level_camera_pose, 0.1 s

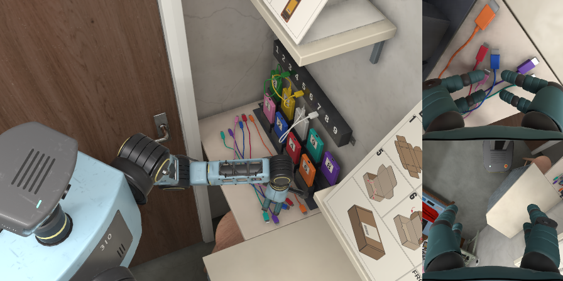R -129 675 121, 0 100 0, 49 0 87, 112, tips 19 -66 131, 19 66 131, -19 66 131, -19 -66 131. L 135 1216 659, 1 99 11, -41 10 -90, 21, tips 19 19 109, 19 -19 109, -19 -19 109, -19 19 109. Base. Camera 1240, -5 80 60, 100 6 0
R468669280500600500549500587112t500500500i500500500m500500500r500500500 L534804415501599511459510410021t500500500i500500500m500500500r500500500 B500500500

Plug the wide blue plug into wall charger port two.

L534805415501599511459510409021
